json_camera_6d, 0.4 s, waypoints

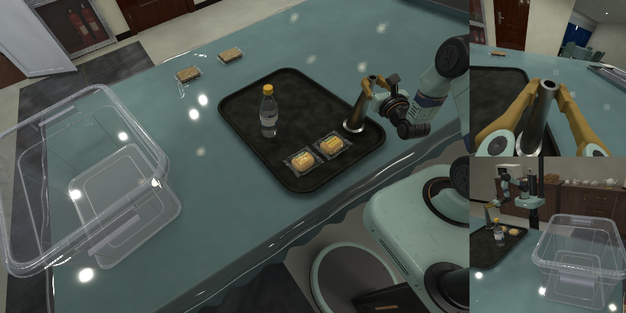R 437 -237 736, -6 -74 67, 99 -15 -7, 27. Camera 756, -14 -57 -81
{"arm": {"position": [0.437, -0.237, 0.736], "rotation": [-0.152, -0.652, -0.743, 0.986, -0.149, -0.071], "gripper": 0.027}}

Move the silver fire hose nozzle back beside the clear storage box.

{"arm": {"position": [0.433, -0.248, 0.721], "rotation": [-0.152, -0.652, -0.743, 0.986, -0.149, -0.070], "gripper": 0.017}}
